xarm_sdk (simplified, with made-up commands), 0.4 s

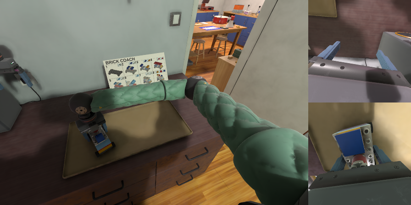R 575 187 55, 0 0 -100, 45 -89 0, 78. L 775 520 261, 0 0 -100, 0 100 0, 110. Camera 146 -11 607, 73 -16 -66, -21 -98 1
right.set_servo_cartesian([574.6, 186.6, 54.9, 179.9, 0.2, 26.9])
right.set_gripper_position(600)
left.set_servo_cartesian([774.8, 520.2, 261.5, -180.0, -0.1, -180.0])
left.set_gripper_position(850)

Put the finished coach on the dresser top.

right.set_servo_cartesian([575.3, 186.6, 55.3, 180.0, 0.2, 26.9])
right.set_gripper_position(291)
left.set_servo_cartesian([774.8, 520.2, 261.5, -179.9, -0.2, -180.0])
